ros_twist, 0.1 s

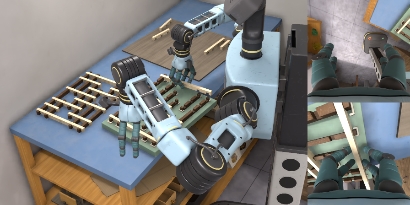R 325 -271 867, 1 2 -100, -64 -77 -2, 21, tips 18 -20 131, 19 17 131, -19 15 131, -19 -17 132. L 341 330 1086, 0 0 -100, 0 -100 0, 112, tips 19 65 131, 19 -65 131, -19 -65 131, -19 65 131. Base. Camera 21 1223 1911, 22 -77 -60, -97 -24 -6

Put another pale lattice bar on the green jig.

right_twist: {linear: {x: -0.039, y: -0.211, z: 0.008}, angular: {x: -0.04, y: 0.07, z: -0.69}}
right_gripper: {position: 0.006}
right_thumb: {thumb_x: -0.002, thumb_y: 0.013, thumb_z: 0.001}
right_index: {index_x: 0.000, index_y: 0.000, index_z: 0.000}
right_middle: {middle_x: 0.000, middle_y: 0.000, middle_z: 0.000}
right_ring: {ring_x: 0.000, ring_y: 0.000, ring_z: 0.000}
left_twist: {linear: {x: 0.000, y: 0.000, z: 0.000}, angular: {x: 0.00, y: 0.00, z: 0.00}}
left_gripper: {position: 0.112}
left_thumb: {thumb_x: 0.000, thumb_y: 0.000, thumb_z: 0.000}
left_index: {index_x: 0.000, index_y: 0.000, index_z: 0.000}
left_middle: {middle_x: 0.000, middle_y: 0.000, middle_z: 0.000}
left_ring: {ring_x: 0.000, ring_y: 0.000, ring_z: 0.000}
cmd_vel: {linear: {x: 0.000, y: 0.000}, angular: {z: 0.00}}
